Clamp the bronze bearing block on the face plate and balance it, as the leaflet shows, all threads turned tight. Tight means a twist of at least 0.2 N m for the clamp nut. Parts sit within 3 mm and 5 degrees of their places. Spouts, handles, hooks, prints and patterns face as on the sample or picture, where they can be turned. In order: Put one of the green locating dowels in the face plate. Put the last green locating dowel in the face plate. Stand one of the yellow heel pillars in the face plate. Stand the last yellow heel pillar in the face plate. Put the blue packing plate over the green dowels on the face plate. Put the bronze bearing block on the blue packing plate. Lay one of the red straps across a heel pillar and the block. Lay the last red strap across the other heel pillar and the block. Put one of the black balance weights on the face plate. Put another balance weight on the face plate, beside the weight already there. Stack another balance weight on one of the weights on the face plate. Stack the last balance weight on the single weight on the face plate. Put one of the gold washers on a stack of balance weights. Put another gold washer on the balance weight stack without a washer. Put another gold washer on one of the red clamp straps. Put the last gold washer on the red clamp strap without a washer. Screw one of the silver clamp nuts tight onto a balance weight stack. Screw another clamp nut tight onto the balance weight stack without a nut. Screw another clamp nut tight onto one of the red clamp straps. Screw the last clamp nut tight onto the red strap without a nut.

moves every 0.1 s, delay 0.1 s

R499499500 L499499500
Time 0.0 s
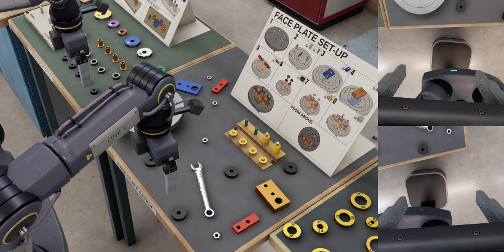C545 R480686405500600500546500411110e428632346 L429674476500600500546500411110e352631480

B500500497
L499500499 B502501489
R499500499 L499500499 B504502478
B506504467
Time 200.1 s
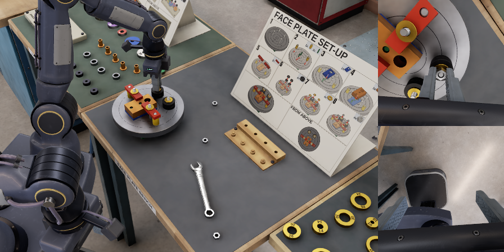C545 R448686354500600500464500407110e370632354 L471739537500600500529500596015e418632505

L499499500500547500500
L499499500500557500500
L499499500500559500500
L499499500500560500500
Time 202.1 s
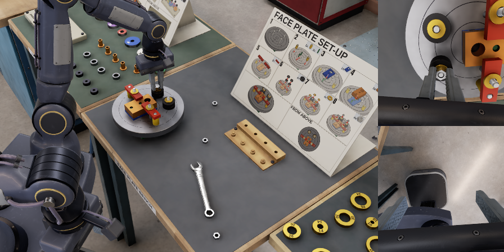C545 R448686355500600500464500407110e370632354 L471739537500600500402500480015e418632505

L499499499500560500500
L499499499500553500500
L499499499500541500500
L499499499500525500500
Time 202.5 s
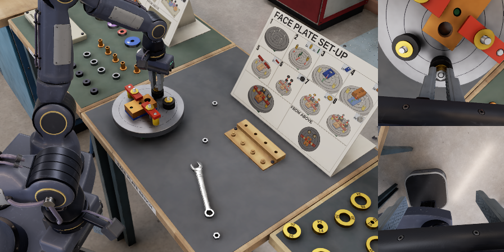C545 R448686355500600500464500407110e370632354 L471739537500600500418500557015e418632506

L499499499500511500500
hold
hold
L499499500500500500511
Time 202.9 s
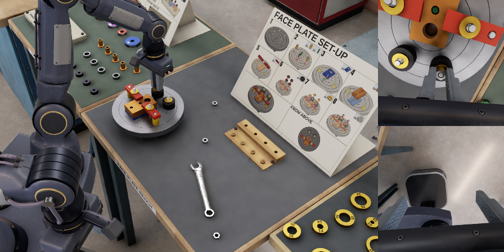C545 R448686355500600500464500407110e370632354 L471739537500600500428500569015e418632506

hold
hold
hold
hold
hold
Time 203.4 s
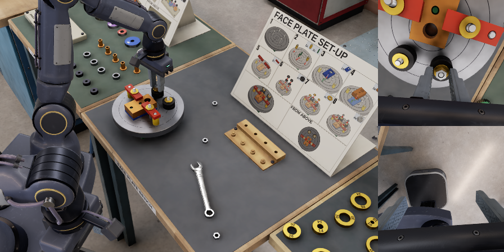C545 R448686354500600500464500407110e370632354 L471739537500600500428500569026e418632506

L498499500500498500500
L498499500500488500500
L499499499500476500500
L499499499500461500500
L499499500501448500500
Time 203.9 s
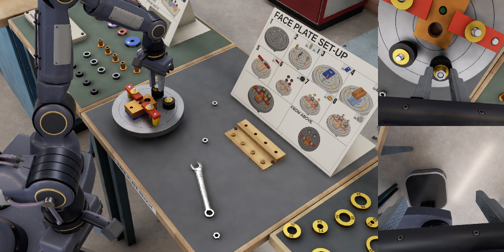C545 R448686354500600500464500407110e370632354 L471739537500600500417500556026e418632505

L499500500501442500500
L499500500500439500500
L499499500500438500500
L499499500500439500500
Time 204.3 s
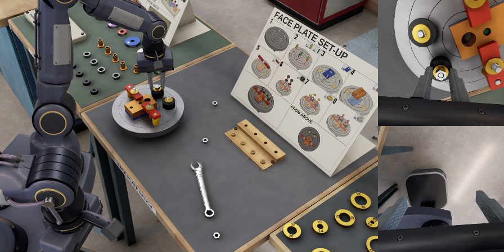C545 R448686354500600500464500407110e370632354 L471739537500600500402500479026e418632505

L499499500500440499500
L499500500500439499500
L499499500500439500500
L499499499500440500500
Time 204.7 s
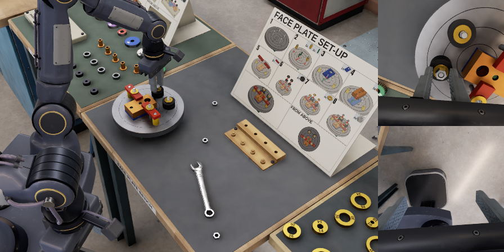C545 R448686354500600500464500407110e370632354 L471739537500600500455500411026e417632505

L499499500500440500500
L499500500500439500500
L499500500500439500500
L499499500500439500500
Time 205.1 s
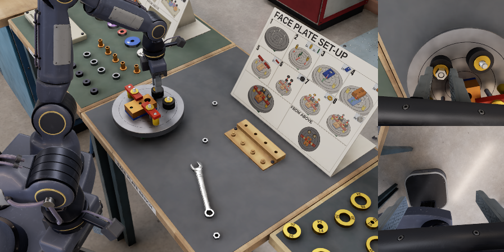C545 R448686354500600500464500407110e370632354 L471739537500600500549500413026e418632505

L499499500500439499500
L499499500500439499500
L499499499500439500500
L499499499500440500500
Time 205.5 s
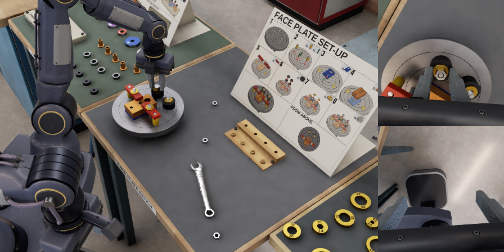C545 R448686354500600500464500407110e370632354 L471739537500600500599500484026e418632505

L499500500500441500500
L499499500500440499500
L499499500500439499500
L498499500500441500500
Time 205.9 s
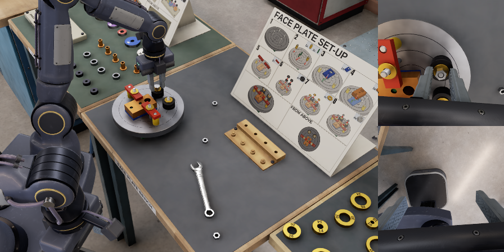C545 R448686354500600500464500407110e370632354 L471739537500600500577500564026e418632505

L499500500500452500500
L499499500500466500474
L499499500500482500500
hold
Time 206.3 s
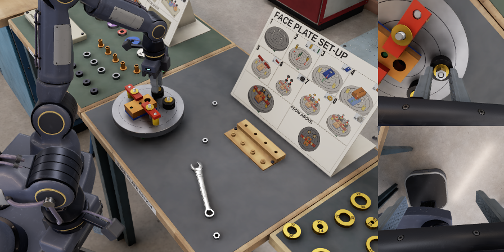C545 R448686354500600500464500407110e370632354 L471739537500600500525500597026e418632505

hold
hold
hold
L499500500500502500500
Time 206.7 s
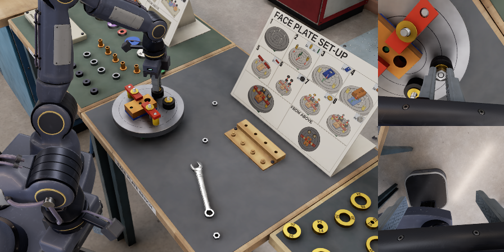C545 R448686354500600500464500407110e370632354 L471739537500600500523500597015e418632505

L499500500500511500500
L499500500500523500500
L499500500500539500500
L499500500500552500500
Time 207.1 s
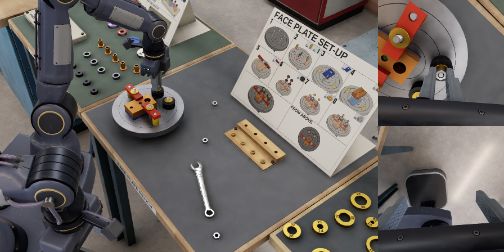C545 R448686354500600500464500407110e370632354 L471739537500600500545500589015e418632505

L499500500500560500500
L499500500500560500500
L499500500500561500500
L499500500500560500500
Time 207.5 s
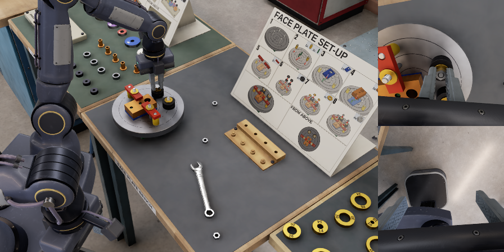C545 R448686354500600500464500407110e370632354 L471739537500600500599500514015e418632505

L499500500500560500500
L499500500500561500500
L499500500500562500500
L499500500500562500500
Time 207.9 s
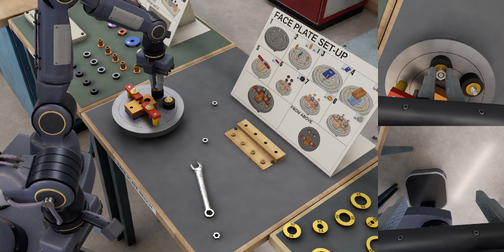C545 R448686354500600500464500407110e370632354 L471739537500600500574500433015e418632505

L499500500500561500500
L499500500500561500500
L499500500500560500500
L499500500500561500500
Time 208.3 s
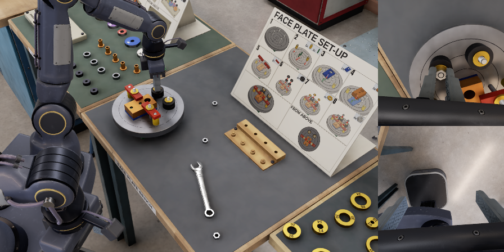C545 R448686354500600500464500407110e370632354 L471739537500600500495500400015e418632505

L499500500500560500500
L499500500500561500500
L499500500500560500500
L499500500500561500500
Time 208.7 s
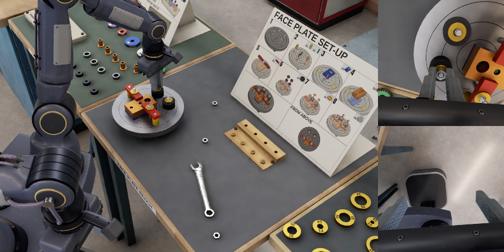C545 R448686354500600500464500407110e370632354 L471739537500600500428500431015e418632505

L499500500500561500500
L499500500500561500500
L499500500501562500500
L499500500501558500500
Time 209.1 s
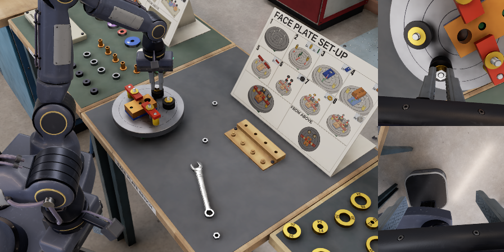C545 R448686354500600500464500407110e370632354 L471739537500600500403500523015e418632506

L499500500500548500500
L499500500500534500500
L499499500500518500500
hold
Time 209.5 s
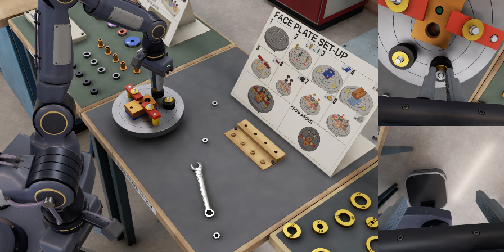C545 R448686354500600500464500407110e370632354 L471739537500600500426500567015e418632506

hold
hold
L499499500500500500511
hold
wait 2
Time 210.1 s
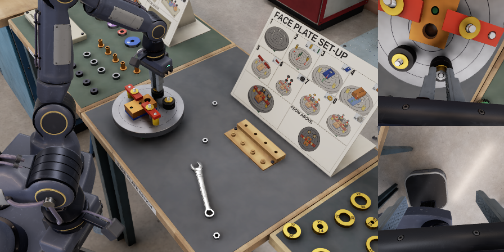C545 R448686354500600500464500407110e370632354 L471739537500600500428500569022e418632506

hold
hold
L499500500500494500500
L499500500500483500500
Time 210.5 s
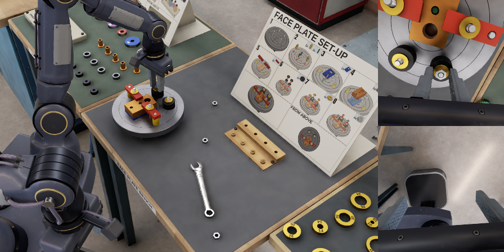C545 R448686354500600500464500407110e370632354 L471739537500600500426500567026e418632506

L499499500500468500500
L499499499500453500500
L499499500500443500500
L499500500500439500500
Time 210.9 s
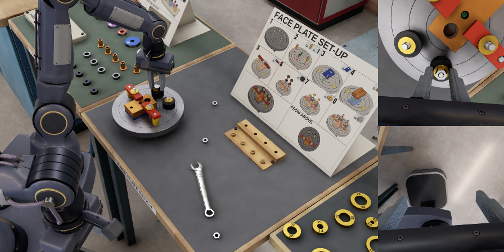C545 R448686354500600500464500407110e370632354 L471739537500600500402500522026e418632506

L499500500500439500500
L499499499500440500500
L499499500500441500500
L498499500500439500500
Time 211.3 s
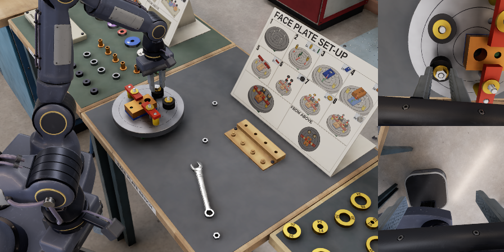C545 R448686354500600500464500407110e370632354 L471739537500600500421500439026e418632506

L499499500500439500500
L499499500500440500500
L499500500500439500500
L499500500500439500500
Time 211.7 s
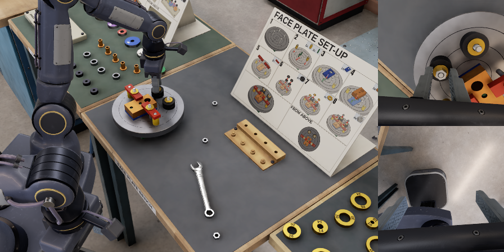C545 R448686354500600500464500407110e370632354 L471739537500600500507500400026e418632505

L499499500500439500500
L499499500500439500500
L499499500500439500500
L499499499500439500500
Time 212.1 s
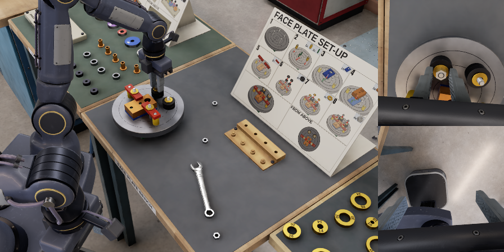C545 R448686354500600500464500407110e370632354 L471739537500600500582500443026e418632505

L499499499500440500500
L499500500500440500500
L499500500500439500500
L499499500500439500500
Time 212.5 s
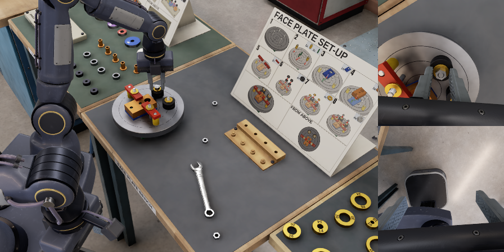C545 R448686354500600500464500407110e370632354 L471739537500600500596500527026e418632505

L499499500500440499500
L499499500501440499500
L498499500500447500500
L499499500500460500500
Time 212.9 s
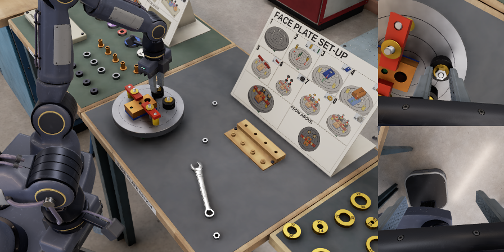C545 R448686354500600500464500407110e370632354 L471739537500600500544500590026e418632505

L499500500500475500474
L499500500500489500500
hold
L499499500
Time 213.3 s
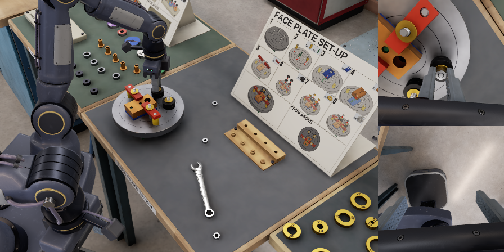C545 R448686354500600500464500407110e370632354 L471739537500600500523500597015e418632505

hold
hold
L499499500500507500500
L499499500500520500500
L499499500500535500500
